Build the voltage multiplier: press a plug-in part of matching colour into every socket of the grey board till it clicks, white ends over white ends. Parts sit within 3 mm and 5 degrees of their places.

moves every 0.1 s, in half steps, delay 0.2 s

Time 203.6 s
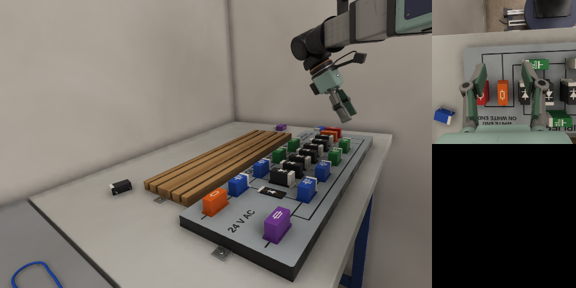C517 R589537416542587472437506423054e573485408

R415470478496452517500
R385476471492434521500
R368482468491424523500
R360490466488420522500
R357494465488418522500
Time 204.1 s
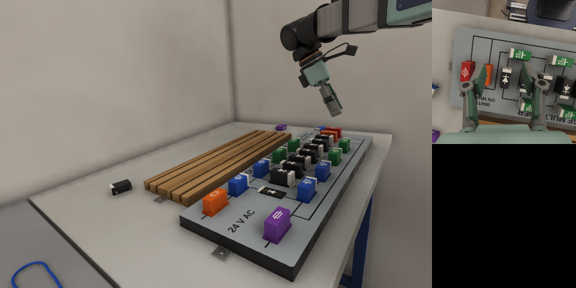C517 R577531414540590481458500409054e563479401

R354498465485418521500
R353500463485416521500
R352504464486416519500
R352504464486416516500
R352506464486418516500
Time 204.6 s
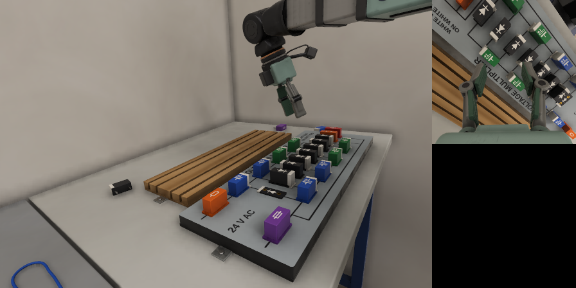C517 R545530406532595496520489403054e541476388

R350508465486418516500
R351510467485420514500
R351510467487420513500
R350512465489420512500
R350514465490422514500
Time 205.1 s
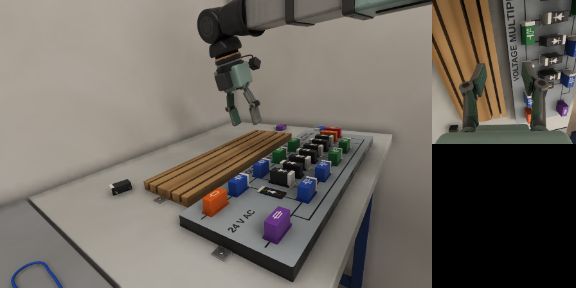C517 R512531398522598503575485435054e518475379

R349516464489422512500
R348518466489424512500
R348520466490424511500
R350522465491426513500
R350524465493426512500
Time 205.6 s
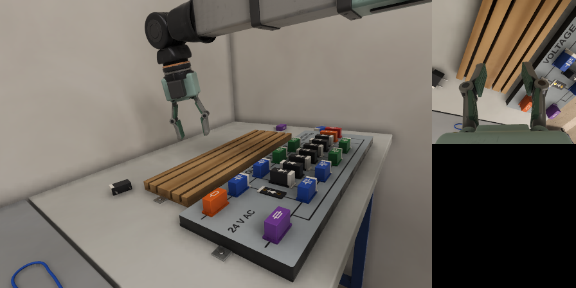C517 R479534390511599505599490491054e493477373

R353528466492428510500
R365534470494436509500
R386540473494446506503
R423540483495464503500
R458536489497480502500
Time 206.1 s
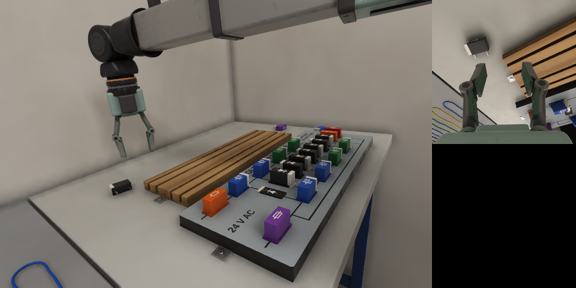C517 R446540383502600502589498545054e467482369

R483522496498492501500
hold
hold
hold
hold
